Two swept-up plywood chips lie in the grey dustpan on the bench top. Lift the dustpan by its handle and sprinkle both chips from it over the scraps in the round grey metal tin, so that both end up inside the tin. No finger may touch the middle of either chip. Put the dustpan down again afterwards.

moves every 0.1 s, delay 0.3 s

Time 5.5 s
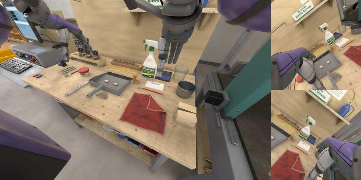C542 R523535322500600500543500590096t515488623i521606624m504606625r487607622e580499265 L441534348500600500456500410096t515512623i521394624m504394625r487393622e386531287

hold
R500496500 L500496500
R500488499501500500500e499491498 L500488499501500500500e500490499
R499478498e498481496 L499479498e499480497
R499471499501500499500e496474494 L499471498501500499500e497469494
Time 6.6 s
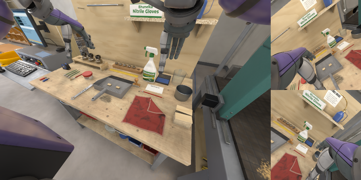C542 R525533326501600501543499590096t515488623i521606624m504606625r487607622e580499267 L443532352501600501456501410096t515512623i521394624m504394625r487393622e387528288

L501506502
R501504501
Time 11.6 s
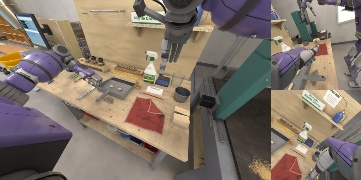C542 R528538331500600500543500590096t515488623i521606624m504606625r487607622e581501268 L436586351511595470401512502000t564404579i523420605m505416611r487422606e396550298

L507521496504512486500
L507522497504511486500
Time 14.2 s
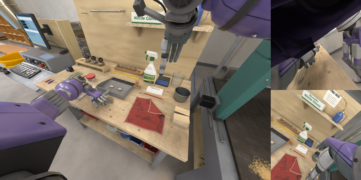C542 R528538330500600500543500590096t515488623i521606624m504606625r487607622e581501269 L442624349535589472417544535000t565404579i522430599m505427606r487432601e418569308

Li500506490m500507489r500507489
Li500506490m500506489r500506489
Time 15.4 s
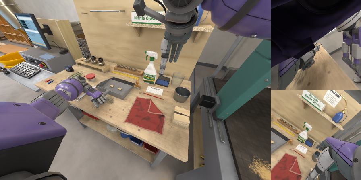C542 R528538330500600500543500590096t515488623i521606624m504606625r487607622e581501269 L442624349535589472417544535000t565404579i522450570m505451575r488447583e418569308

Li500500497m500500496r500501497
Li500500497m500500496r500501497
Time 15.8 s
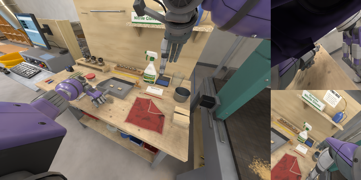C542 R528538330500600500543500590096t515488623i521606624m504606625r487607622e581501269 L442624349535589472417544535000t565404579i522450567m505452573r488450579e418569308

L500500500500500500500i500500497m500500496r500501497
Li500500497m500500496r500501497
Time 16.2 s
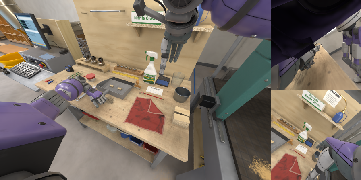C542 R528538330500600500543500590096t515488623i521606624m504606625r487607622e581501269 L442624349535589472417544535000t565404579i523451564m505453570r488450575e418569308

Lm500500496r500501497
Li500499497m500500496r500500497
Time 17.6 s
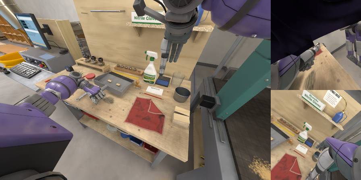C542 R528538330500600500543500590096t515488623i521606624m504606625r487607622e581501268 L443612351541590484418544537000t566405579i522452561m505456568r488454570e407567300

L501488502r500498494
Li500499497m500499495
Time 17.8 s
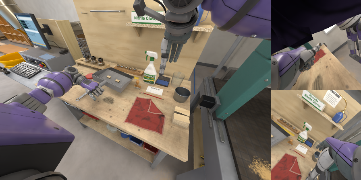C542 R528538331500600500543500590096t515488623i521606624m504606625r487607622e581501268 L443603352543590491419543539000t565404579i522452561m505456568r488455571e402563298

Lr500499495
L499500500502500499500i500499497
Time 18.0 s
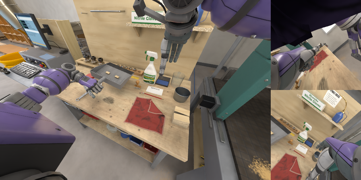C542 R528538331500600500543500590096t515488623i521606624m504606625r487607622e581501269 L444598352545589494420543541000t565404579i523452560m505457566r488455570e400561297

Li500499497m500498495
Lm500498495r500498495
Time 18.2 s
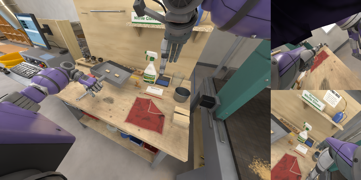C542 R528538331500600500543500590096t515488623i521606624m504606625r487607622e581501269 L444597352545589494420543541000t565404579i523452559m505458566r488455569e400561297

L501499500502500499500i500499497
R503497500 L503499498503500498500m500498495r500498495
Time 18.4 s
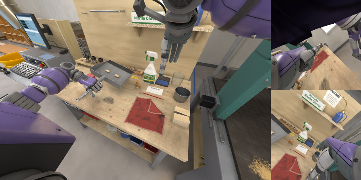C542 R528538330500600500543500590096t515488623i521606624m504606625r487607622e581501268 L444597352545589494420544541000t565404579i523452558m505458565r488456569e400561297

R506493499499500500500 L506498496504501496500
R511484497 L510497491506502492500m500498495r499498495
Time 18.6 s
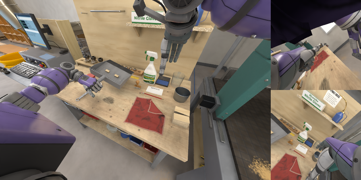C542 R528538330500600500543500590096t515488623i521606624m504606625r487607622e581501268 L444598352546589495420544541000t566404579i523453558m505458565r488457569e400561297

R516476495 L516497487508502489500
R521466493 L520497483509503486500m500498495r499498495
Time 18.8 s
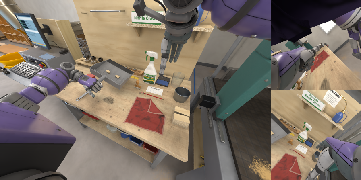C542 R528538331500600500543500590096t515488623i521606624m504606625r487607622e581501268 L444597352546588495420544541000t566405579i523453558m505459564r489457568e399561296

R524461492 L524496481510504485500r500498495e494511483
R526458492 L525496480510503485500m500498495r500498495e495512483
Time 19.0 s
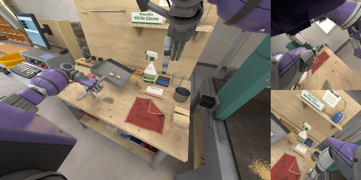C542 R530535330500600499543501590096t515488623i521606624m504606625r487607622e582500267 L446597350550586497423546544000t566405579i523453557m505459564r488457568e398562294

R527458492 L526496480509503486500r500498495e497514482
R527457492 L528497478509502491500m500498495r500498495
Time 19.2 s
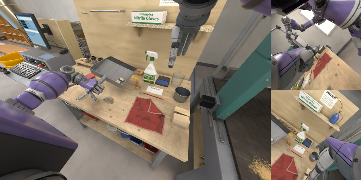C542 R534528329500600499543501590096t515488623i521606624m504606625r487607622e584497264 L451596347558581501428551548000t566405579i523453557m505460564r488458568e397564291

R527457492e503478478 L530497477508500496500r500498494
R526457492e500476478 L531496476506498502500
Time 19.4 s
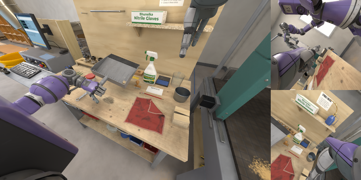C542 R540520327500600499543501590096t515488623i521606624m504606625r487607622e586494261 L457595343566575504435555553000t566405579i523453557m505460563r488458567e395566287

R525459491 L531496476505496507500m500497495
R522464493 L530496477503496511500
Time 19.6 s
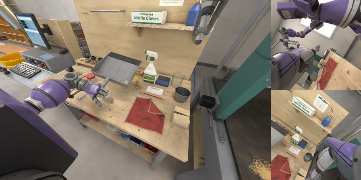C542 R545510325500600499543501590096t515488623i521606624m504606625r487607622e588491257 L463594338572569507440556557000t566405579i523453557m505460563r488459567e395569283

R518471495 L528496478500496514500m500497495r499497494
R513480497 L525495480498496515500e491471512
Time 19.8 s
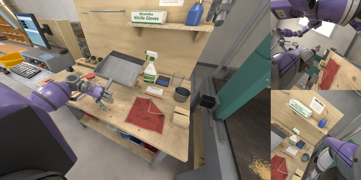C542 R551501324500600499543501590096t515488623i521606624m504606625r487607622e588486252 L469594334571570511438553558000t566405579i523453557m505461563r488459566e393569279

R508488498 L523494481496497516500e494465520
R503494499 L523494482495497516500m500497495
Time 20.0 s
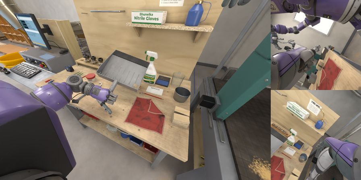C542 R556493322500600499543501590096t515488623i521606624m504606625r487607622e587483250 L476593329565575514433547557000t566405579i523453557m505461562r488460566e391567278

L524494483496497514500r500497494
L526495483496498510500
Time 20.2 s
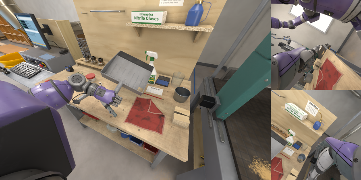C542 R559489321500600499543501590096t515488623i521606624m504606625r487607622e586482249 L481593324555582514426540554000t566405579i523453557m505461562r488460565e389562279

L528494484496498507500
R500500499 L531494484496499503500
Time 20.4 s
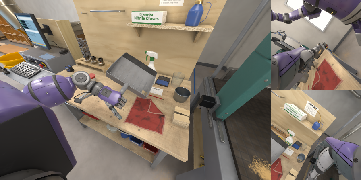C542 R560487321500600499543501590096t515488623i521606624m504606625r487607622e586481249 L485592320545589511421533551000t566405579i523453557m505461562r488460565e389554285

L532495485495500500500m500497495
L533494486492501496500
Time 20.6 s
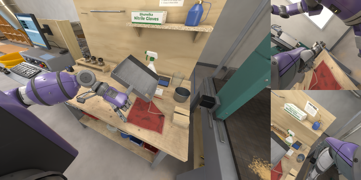C542 R560487321500600499543501590096t515488623i521606624m504606625r487607622e586481249 L490591316537593509417528549000t566405579i523453557m505461562r488460565e391553289

L533494488489501493500
L532494489488501491500
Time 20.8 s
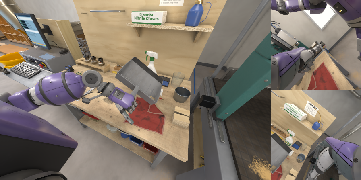C542 R560487321500600499543501590096t515488623i521606624m504606625r487607622e586481249 L497590312534594505416527547000t566405579i523453557m505461562r488460565e396559293

L531495490487500490500
L532494489486500489500
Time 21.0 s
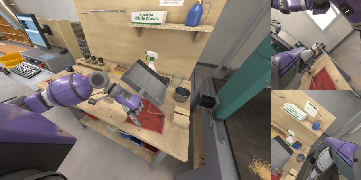C542 R560487321500600499543501590096t515488623i521606624m504606625r487607622e586481249 L504589309535594499417532546000t566405579i523453557m505461562r488460565e402565296

R500500500 L530495490486500489500m500497495
L527495491488500490500
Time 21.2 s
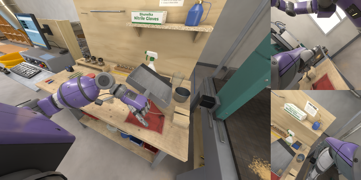C542 R560487321500600499543501590096t515488623i521606624m504606625r487607622e586481249 L511588306540591489419541543000t566405579i523453557m505461562r488460565e407571297

L523497492490500492500
L518497494494500494500
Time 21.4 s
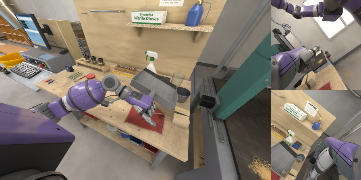C542 R560487321500600499543501590096t515488623i521606624m504606625r487607622e586481249 L518587304547586479423551537000t566405579i523453557m505461562r488460565e413576298

L511498496497500496500m500497495
L505498498499500497500
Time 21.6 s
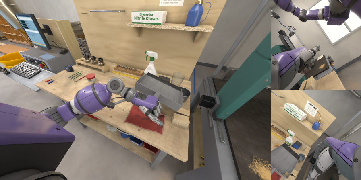C542 R560487321500600499543501590096t515488623i521606624m504606625r487607622e586481249 L524586301553580470427560531000t566405579i523453557m505461562r488460565e418581297

hold
hold
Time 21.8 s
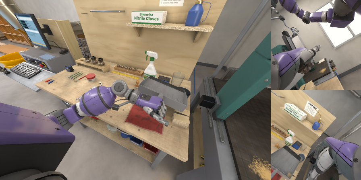C542 R560487321500600499543501590096t515488623i521606624m504606625r487607622e586481249 L528585300556575465429565527000t566405579i523453557m505461562r488460565e421584296

Lr500497494
L500499500502500500500
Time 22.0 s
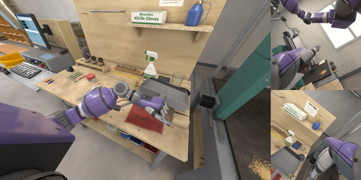C542 R560487321500600499543501590096t515488623i521606624m504606625r487607622e586481249 L530585299557573463430567526000t566405579i523453557m505461561r488460564e422585296

L500495501500501501500
L501488501497503502500m500497495
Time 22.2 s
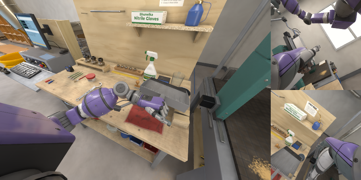C542 R560487321500600499543501590096t515488623i521606624m504606625r487607622e586481249 L530585299557573463431567526000t566405579i523453557m505461561r488460564e423586296

L504478504493504503500
L507470507489503505500
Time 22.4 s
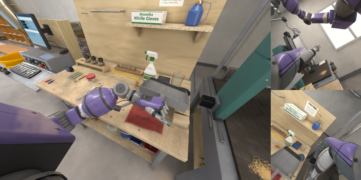C542 R560487321500600499543501590096t515488623i521606624m504606625r487607622e586481249 L530585299557573463431567526000t566405579i523453557m505461561r488461564e423586296

L508465510487502507500
L509462513487501508500
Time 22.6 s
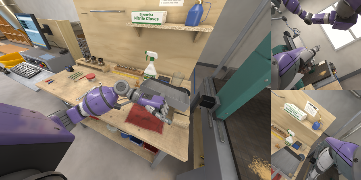C542 R560487321500600499543501590096t515488623i521606624m504606625r487607622e586481249 L530583299555573460430567525000t566405579i523453557m505461561r488461564e424585298

L510461517487500507500e519480525
L511462520487499507500
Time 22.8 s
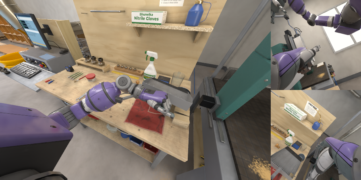C542 R560487321500600499543501590096t515488623i521606624m504606625r487607622e586481249 L531577300552571453428566521000t566405579i523453557m505461561r488461564e427583302

L513463521486499508500
L514463522486500508500
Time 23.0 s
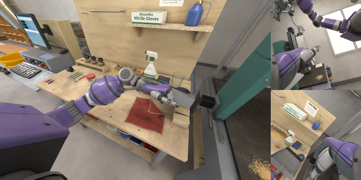C542 R560487321500600499543501590096t515488623i521606624m504606625r487607622e586481249 L533569303547569444424564515000t566405579i523453557m505461561r488461564e432580307

L515464525486500508500m500497495
L516466527487499507500
